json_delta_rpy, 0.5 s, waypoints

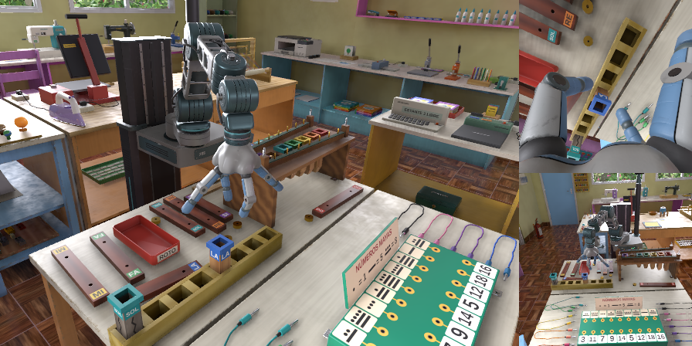R 592 -286 194, 0 0 -100, 94 -35 0, 61, tips 0 -40 158, 124 0 139, 0 40 157, -124 0 138. Base. Camera 1100 -846 642, -56 71 -44, 77 63 5

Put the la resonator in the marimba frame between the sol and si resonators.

{"arm": {"position": {"x": 14.3, "y": -66.7, "z": -43.0}, "rotation": {"roll": -0.2, "pitch": -0.5, "yaw": -0.6}, "thumb": {"thumb_x": 0.0, "thumb_y": -0.1, "thumb_z": 0.0}, "index": {"index_x": -0.4, "index_y": 0.0, "index_z": 0.0}, "middle": {"middle_x": 0.0, "middle_y": 0.1, "middle_z": -0.1}, "ring": {"ring_x": -0.1, "ring_y": 0.0, "ring_z": -0.1}}}
